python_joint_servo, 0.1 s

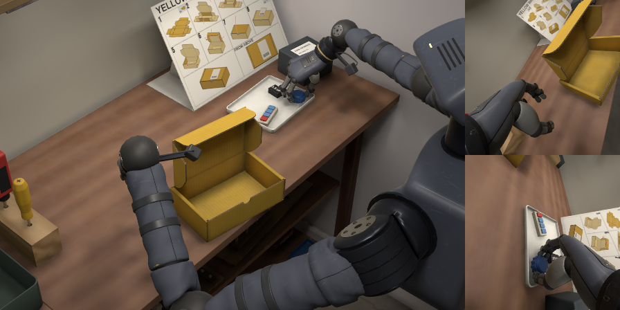R joints 59 39 -36 37 83 -68 -84, 682 -437 25, 20 -13 -97, 52 86 -1, 34, tips 16 23 124, 24 71 125, 6 72 125, -10 41 58, -21 41 53. L joints 48 34 -26 94 58 -86 -7, 603 209 156, 0 -1 -100, -79 62 0, 50, tips 15 -14 125, 23 -79 125, 6 -80 125, -10 -40 66, -21 -39 59. Torso joints 664. Base. Camera -269 970 1227, 49 -58 -64, -76 -65 1
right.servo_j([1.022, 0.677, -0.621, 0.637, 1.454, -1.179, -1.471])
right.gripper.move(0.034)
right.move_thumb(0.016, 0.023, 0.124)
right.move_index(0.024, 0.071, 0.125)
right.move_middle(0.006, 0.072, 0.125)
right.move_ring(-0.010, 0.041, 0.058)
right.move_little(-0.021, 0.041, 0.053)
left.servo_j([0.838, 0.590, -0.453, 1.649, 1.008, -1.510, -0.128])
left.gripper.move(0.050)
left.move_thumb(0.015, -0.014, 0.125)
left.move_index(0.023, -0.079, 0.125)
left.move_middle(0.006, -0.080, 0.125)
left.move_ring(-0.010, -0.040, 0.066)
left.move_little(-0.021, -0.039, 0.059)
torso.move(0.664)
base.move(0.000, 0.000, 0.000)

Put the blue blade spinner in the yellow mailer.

right.servo_j([1.035, 0.753, -0.670, 0.787, 1.491, -1.207, -1.358])
right.gripper.move(0.019)
right.move_thumb(0.016, 0.036, 0.121)
right.move_index(0.023, 0.067, 0.124)
right.move_middle(0.006, 0.063, 0.122)
right.move_ring(-0.010, 0.041, 0.057)
right.move_little(-0.021, 0.042, 0.051)
left.servo_j([0.828, 0.581, -0.437, 1.650, 0.998, -1.517, -0.136])
left.gripper.move(0.051)
left.move_thumb(0.016, -0.014, 0.125)
left.move_index(0.023, -0.080, 0.125)
torso.move(0.666)
